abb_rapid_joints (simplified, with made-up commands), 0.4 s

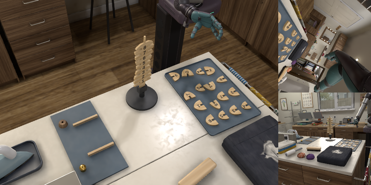R joints 35 14 -15 139 -55 -74 -59, 452 -208 1128, 81 -57 -11, 58 81 7, 96, tips 15 -13 123, 21 104 125, 4 106 125, -13 107 121, -28 103 103. Torso joints 713. Base. Camera 1228 -977 1950, -57 32 -75, 48 88 1
MoveAbsJ [35.1,14.1,-15.2,139.1,-54.9,-74.0,-58.8], v10, fine, tool0;
g_MoveTo 96.0;
Set_thumb [15.3,-12.7,122.7];
Set_index [20.9,104.0,124.8];
Set_middle [3.9,106.2,125.1];
Set_ring [-12.6,106.7,121.5];
Set_little [-27.9,103.2,102.9];
Set_torso [713.2];
Set_base [0.0,0.0,0.0];

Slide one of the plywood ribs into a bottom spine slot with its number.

MoveAbsJ [17.4,20.4,-6.9,134.8,5.2,-55.9,-73.4], v200, fine, tool0;
Set_thumb [15.3,-12.8,122.6];
Set_index [20.9,105.6,124.2];
Set_middle [3.9,106.4,125.1];
Set_ring [-12.7,106.4,121.6];
Set_little [-27.9,104.0,102.0];
